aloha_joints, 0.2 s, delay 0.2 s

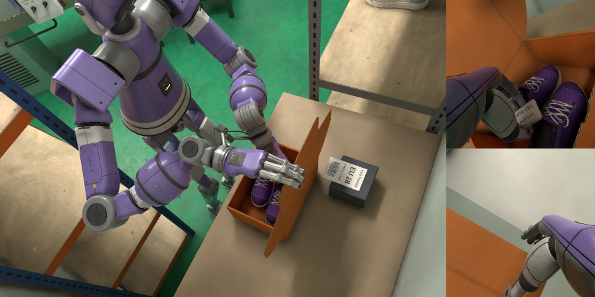R joints 50 54 -46 125 -9 -55 73, 545 -174 354, 78 10 -61, 61 0 79, 96, tips 16 -12 123, 21 106 124, 4 106 125, -12 107 122. L joints 43 6 -51 95 14 -78 20, 452 -81 99, 5 7 -100, -83 56 0, 32, tips 15 -21 124, 20 -67 125, 4 -68 125, -12 -65 122. Torso joints 536. Base. Camera 710 -433 1063, -41 32 -85, 85 47 -23
[0.748, 0.101, -0.897, 1.657, 0.252, -1.362, 0.346, 0.34, 0.015, -0.021, 0.124, 0.020, -0.067, 0.125, 0.004, -0.068, 0.125, -0.012, -0.065, 0.122, 0.869, 0.936, -0.811, 2.180, -0.152, -0.955, 1.281, 1.00, 0.016, -0.012, 0.123, 0.021, 0.106, 0.124, 0.004, 0.106, 0.125, -0.012, 0.107, 0.122, 0.536, 0.000, 0.000, 0.000]

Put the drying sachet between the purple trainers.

[0.748, 0.100, -0.897, 1.649, 0.253, -1.358, 0.345, 0.18, 0.014, -0.032, 0.122, 0.021, -0.061, 0.123, 0.004, -0.066, 0.124, -0.013, -0.063, 0.121, 0.874, 0.935, -0.811, 2.177, -0.147, -0.954, 1.278, 1.00, 0.015, -0.011, 0.123, 0.021, 0.105, 0.124, 0.004, 0.107, 0.126, -0.012, 0.106, 0.122, 0.536, 0.000, 0.000, 0.000]
